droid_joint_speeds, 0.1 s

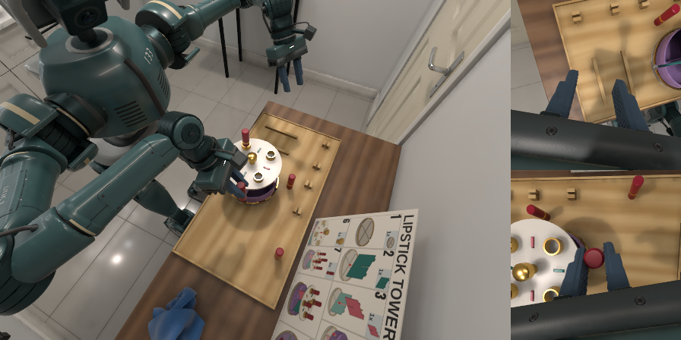R joints 108 40 -92 119 -99 80 68, 459 -98 201, 45 11 -88, 23 -97 0, 20. L joints 98 76 -79 122 -88 79 21, 437 281 212, 42 -21 -88, -45 -89 0, 42. Torso joints 320. Base. Camera 598 -297 701, -23 45 -86, 89 45 0

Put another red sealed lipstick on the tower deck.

[0.22, -0.43, 0.20, 0.18, 0.25, 0.14, 0.38, 0.98, 0.04, -0.01, 0.03, -0.02, 0.04, 0.05, -0.01, 0.62, -0.020, 0.000, 0.000, 0.00]
